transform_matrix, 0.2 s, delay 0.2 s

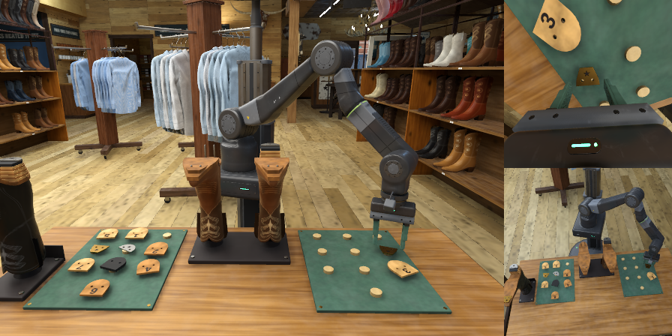R 338 546 739, 0 1 -100, -12 -99 -1, 60. Base. Camera 1266 435 1209, -92 -29 -28, -30 95 -1
matrix: 0.993 -0.117 -0.005 0.338 -0.117 -0.993 0.006 0.546 -0.005 -0.005 -1.000 0.739; gripper: 0.060
base: 0.000 0.000 0.000

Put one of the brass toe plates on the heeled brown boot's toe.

matrix: 0.993 -0.118 0.001 0.337 -0.118 -0.993 -0.001 0.547 0.001 0.000 -1.000 0.728
